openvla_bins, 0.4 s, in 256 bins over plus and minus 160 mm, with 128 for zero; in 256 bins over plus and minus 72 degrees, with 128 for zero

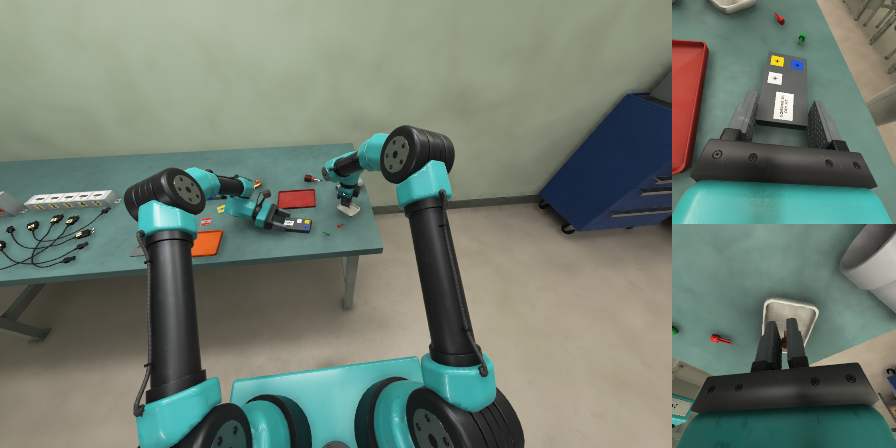R 44 -93 955, -5 64 76, 39 -69 61, 11. L -205 -10 902, 92 32 21, -11 74 -66, 59. Camera 698, 0 -66 -75

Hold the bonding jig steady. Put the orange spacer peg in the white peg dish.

128 130 130 128 127 127 64 128 128 128 128 128 128 122
